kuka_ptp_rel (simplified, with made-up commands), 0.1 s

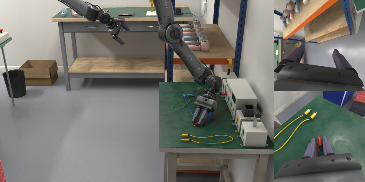R joints 1 12 13 37 48 -77 -74, 100 -511 19, -69 -15 -71, -21 98 0, 25. L joints -58 40 -24 130 35 -24 129, 212 269 258, 71 0 -71, -66 -35 -66, 94. Torso joints 708. Base. Camera -935 -1464 833, 53 74 -42, 81 -59 -2

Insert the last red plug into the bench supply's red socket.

; hold
